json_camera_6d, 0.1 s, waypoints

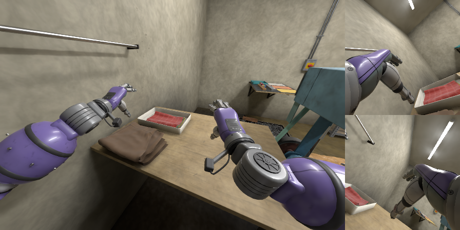R 147 22 423, 0 7 100, 0 -100 7, 96, tips 15 -12 123, 21 104 125, 4 106 125, -13 107 121. L -185 -58 515, 17 17 97, -12 98 -15, 96, tips 15 12 123, 21 -105 124, 4 -106 125, -13 -107 122. Base. Head 7 26. Camera 445, 0 -90 -43
{"right": {"position": [0.147, 0.022, 0.423], "rotation": [-1.000, 0.004, 0.001, -0.004, -0.997, 0.071], "gripper": 0.096, "thumb": [0.015, -0.012, 0.123], "index": [0.021, 0.104, 0.125], "middle": [0.004, 0.106, 0.125], "ring": [-0.013, 0.107, 0.121]}, "left": {"position": [-0.185, -0.058, 0.515], "rotation": [0.978, 0.093, -0.185, -0.121, 0.982, -0.147], "gripper": 0.096, "thumb": [0.015, 0.012, 0.123], "index": [0.021, -0.105, 0.124], "middle": [0.004, -0.106, 0.125], "ring": [-0.013, -0.107, 0.122]}, "base": [0.000, 0.000, 0.000], "head": [0.119, 0.450]}

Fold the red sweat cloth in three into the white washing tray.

{"right": {"position": [0.147, 0.022, 0.426], "rotation": [-1.000, 0.000, 0.006, 0.000, -0.996, 0.087], "gripper": 0.096, "thumb": [0.015, -0.012, 0.124], "index": [0.021, 0.105, 0.124], "middle": [0.004, 0.105, 0.125], "ring": [-0.013, 0.107, 0.121]}, "left": {"position": [-0.185, -0.057, 0.518], "rotation": [0.978, 0.091, -0.188, -0.122, 0.980, -0.160], "gripper": 0.096, "thumb": [0.015, 0.012, 0.124], "index": [0.021, -0.106, 0.124], "middle": [0.004, -0.106, 0.125], "ring": [-0.013, -0.106, 0.122]}, "base": [-0.010, 0.000, 0.000], "head": [0.119, 0.450]}
